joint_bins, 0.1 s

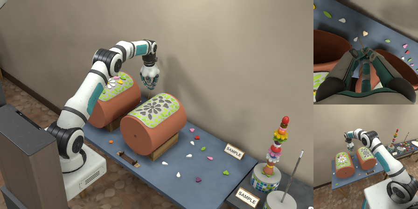R joints -16 57 54 -4 64 139, 766 183 190, 9 -4 -100, -52 -85 -2, 0, tips 0 -9 148, 8 -6 151, 7 3 149, -1 4 149, -6 -2 146. Torso joints 649. Base. Camera -465 -842 1298, 62 49 -61, 65 -76 4

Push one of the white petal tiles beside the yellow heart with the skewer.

128 127 128 128 129 128 16 128 128 128 128 128 128 128 128 128 128 128 128 128 128 128 128 128 128 128
